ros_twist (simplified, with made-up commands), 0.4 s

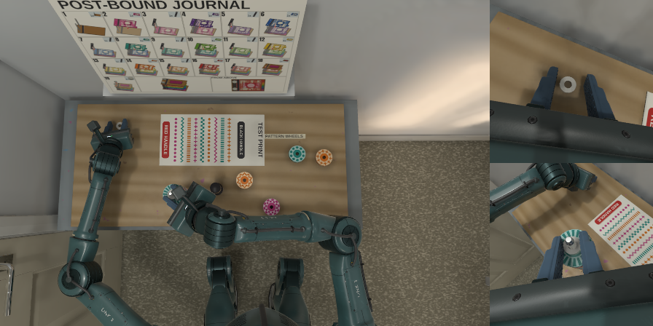R 452 221 284, 38 61 -70, 84 -54 0, 22. L 688 443 49, 71 11 -70, 17 -99 1, 37. Base. Camera 411 47 1185, 13 -1 -99, -1 -100 1

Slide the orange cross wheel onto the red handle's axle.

right_twist: {linear: {x: -0.005, y: -0.008, z: 0.002}, angular: {x: 0.00, y: 0.00, z: 0.00}}
right_gripper: {position: 0.037}
left_twist: {linear: {x: 0.000, y: 0.000, z: 0.000}, angular: {x: 0.00, y: 0.00, z: 0.00}}
left_gripper: {position: 0.037}
cmd_vel: {linear: {x: 0.000, y: 0.000}, angular: {z: 0.000}}
